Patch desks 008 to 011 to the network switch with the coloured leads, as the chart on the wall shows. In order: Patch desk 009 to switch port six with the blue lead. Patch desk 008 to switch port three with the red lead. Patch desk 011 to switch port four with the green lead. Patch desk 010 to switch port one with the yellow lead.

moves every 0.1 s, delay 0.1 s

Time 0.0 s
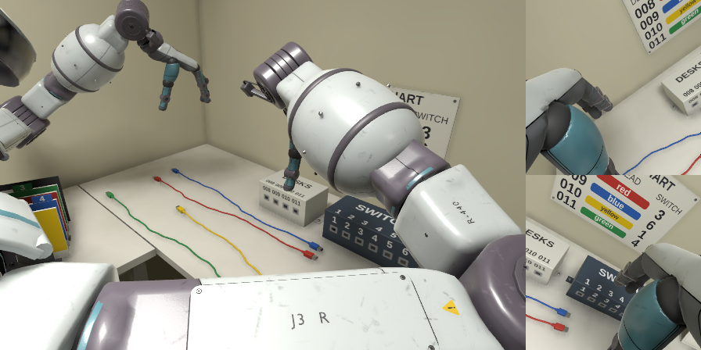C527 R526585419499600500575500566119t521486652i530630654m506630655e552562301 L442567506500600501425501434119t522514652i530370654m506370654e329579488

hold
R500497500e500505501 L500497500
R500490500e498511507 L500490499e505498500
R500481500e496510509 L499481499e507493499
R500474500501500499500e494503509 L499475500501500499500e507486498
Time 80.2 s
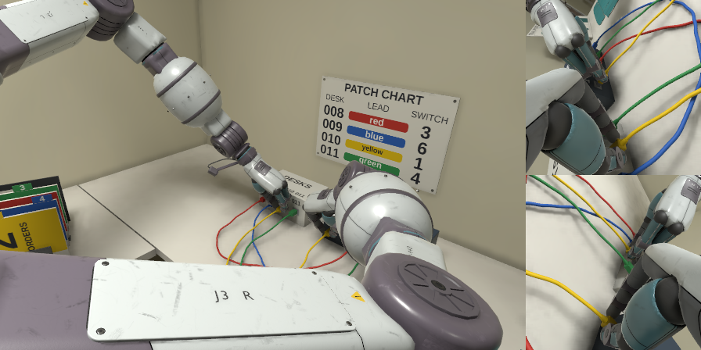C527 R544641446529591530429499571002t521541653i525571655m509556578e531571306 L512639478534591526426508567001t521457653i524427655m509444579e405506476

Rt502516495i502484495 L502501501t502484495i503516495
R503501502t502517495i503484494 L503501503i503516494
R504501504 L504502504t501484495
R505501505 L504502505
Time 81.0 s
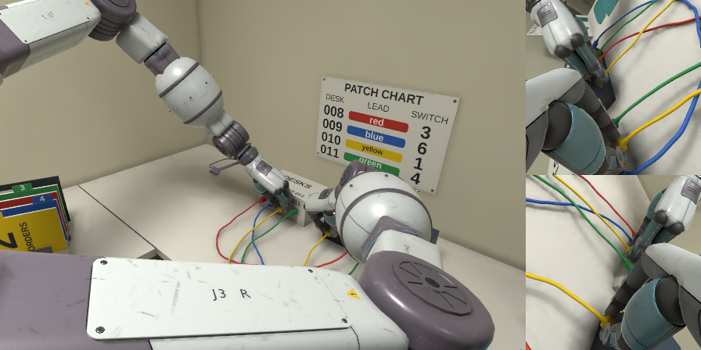C527 R545641447529591530429499571002t522541653i526570655m509556579e531571307 L514640478534591526426508567001t522457653i525428654m509444579e406506476

hold
R502501502t500509498i500492498 L502502503t500492498i501508498
Rt499500500i500499500 L501501502t499500500i500500501
R501500501t500499500i500501500 L501500501t500501500i500499500
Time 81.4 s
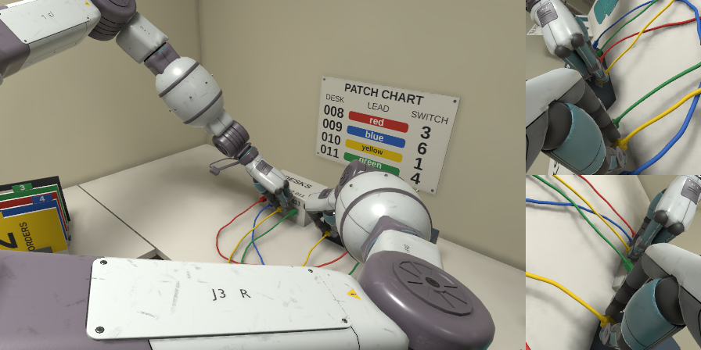C527 R545641447529591530429499571003t522540654i525571655m509556579e531571307 L513639478534591526426508567002t522458653i525427655m509444579e406506476

R500500500 L501500500
Rt500500499i500501500 L500500499t500501500i500500499
R499500498t500499500 L498500498i500499500
R497501494502499502500t500496500i500504500 L494501495500502500500t500502500i499497500
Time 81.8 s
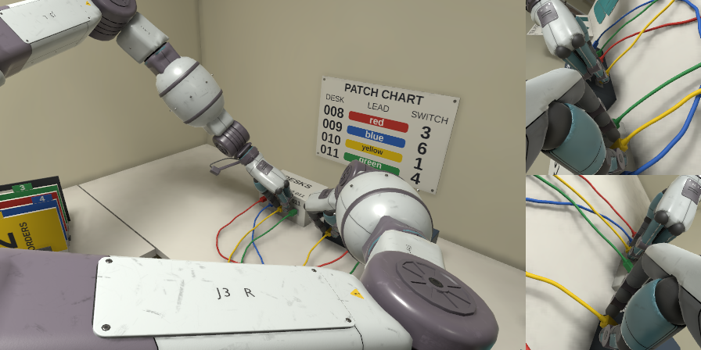C527 R545641447529591531429499571005t521538653i525572655m509556579e531571306 L514639478534591526426508567005t522460654i525426655m509444579e405506476

R495503490504499504500i500504499 L490503492500503500500
R496505491504500504500t500498500m500500501 L491504493500503499500i500499500
R496504494503500503500t500502500i499503500m500499506e500505491 L493504495m500502504
Ri498502501m500500507e500500496 L496502498500501500500i500499500m500501504
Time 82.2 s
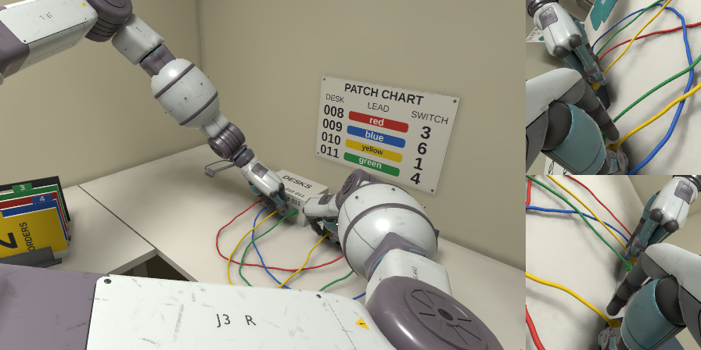C527 R543642444524590535429492570010t521536654i525577654m509555581e531575301 L510641475535590525429509569007t522461654i524424655m509445580e402507477

Rm500500507 Li499499500m500500507
Rm500500507 Lt499501500m500501505
Rm500498505 Li499499500m500503506
Rt500503500i500497500m500499505 Lt500497500i500501500m500500507
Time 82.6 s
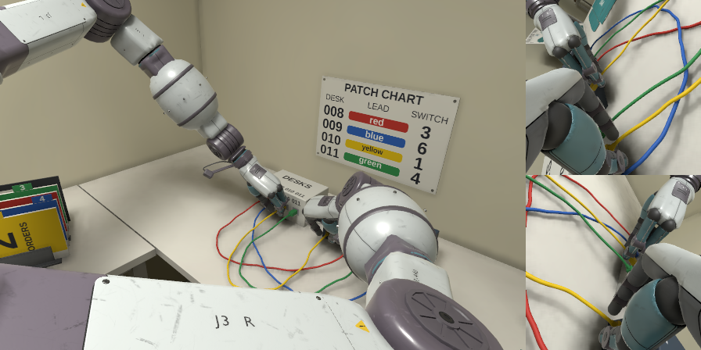C527 R542642444524590536429491570008t521537654i524578655m509555590e531575301 L510641475535590525429509570007t521462654i524423655m509447587e402507477

Rt500506500i501493500 Lt500494499i501504500
Rt500506500 Lt500494499
Rt500506500i501493500 L500501500t499495500i500504500
Rt500505500i501493500 Lt500497500i500504500
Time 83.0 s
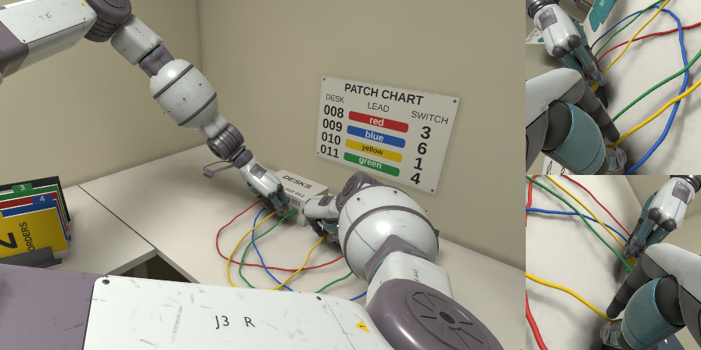C527 R542642444524590536429491570000t522544654i524571656m509554593e531575301 L510641475535590525429509570000t521456653i524426655m509445593e402507477

Rt500506500i501494500 Lt500497500i500504500
Rt500504499i501495499 Lt500496500i500505500
Rt500510497i501490497m500500498 Lt500496500i501505500
R500500500t501514495i502485495m500499496 Lt500498499i500503499
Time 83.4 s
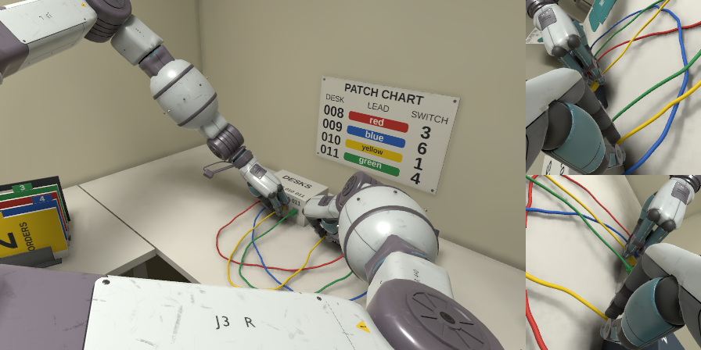C527 R542642444524590536429491570000t522545654i525568656m509554593e531575301 L510641475535590525429509570000t521454654i524430655m509445593e402507477

Rt501515495i502484495 Lt501491497i502509497m500500498
Rm500500496 Lt501486495i502514495m500501496
Rm500500496 Lt501485495i502515495
Rt501516495m500500496 Lm500500496
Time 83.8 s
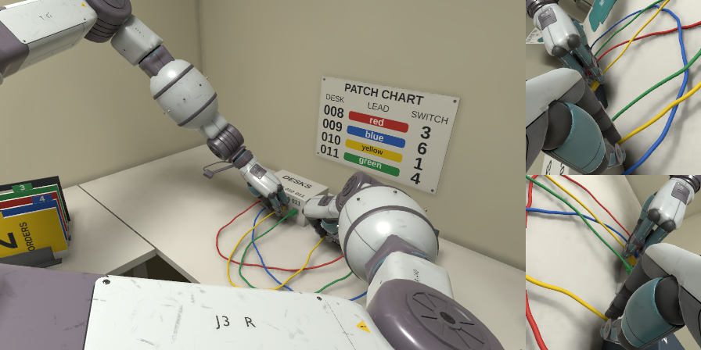C527 R542642444524590536429491570000t522545654i525566655m509554587e531575301 L510641475535590525429509570000t522453653i525432655m509446589e402507477

R501499502t500512497i501490497m500500496 L502498501m500500496
R503498505t500510497i501492497m500500496 L505497504m500500496
R507498509t500511497i501491497m500500496 L508498508m500500496
R512499512t500513497i502490497m500501497 L511499512m500500496
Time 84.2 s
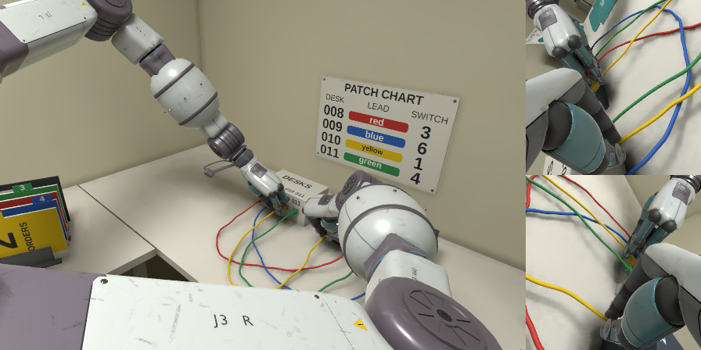C527 R543641445524590535429491570000t523543654i525565655m509554582e531575303 L510640476535590524429509570000t522454653i525432655m509446584e404506476

R514501514t499516496i502489497m500501498 L515501515
R514503514t498518495i502487496m500501498 L516501517m500500497
Rt496519494i502485495m500501498 L512502513
R510503507t496520493i502484494 L508501511m500499498
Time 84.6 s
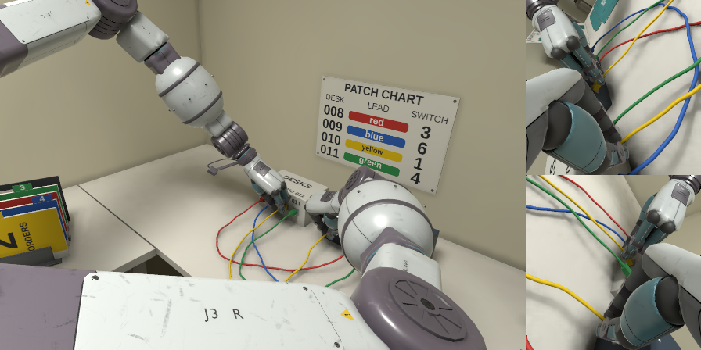C527 R544641447523591535429491570000t527543655i526565655m509555579e529575306 L512640477535591524429509570000t527454653i525433655m509446581e408505475

R505503502 L503502505
R501503497 L499502500
R500503497 L498502500
hold
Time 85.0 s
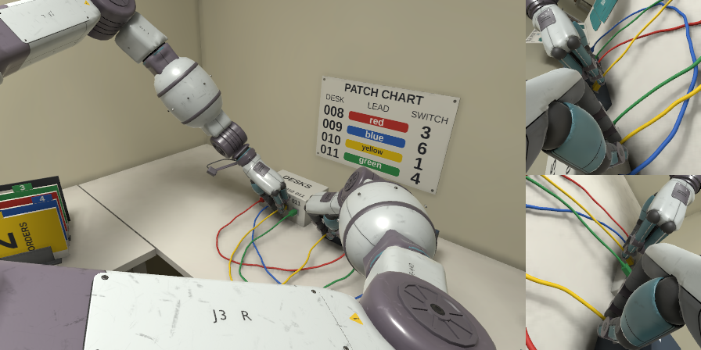C527 R544641446524590536429491570000t526545654i525566656m509555579e531575303 L512640477535590524429509570000t525453653i525432655m509445579e405505476

L500501501
R501502500
Rt498518494i503483494 Li502513495m500499499
R501501500t498512496i502490496m500500503 Lt498491497i502508497m500500502
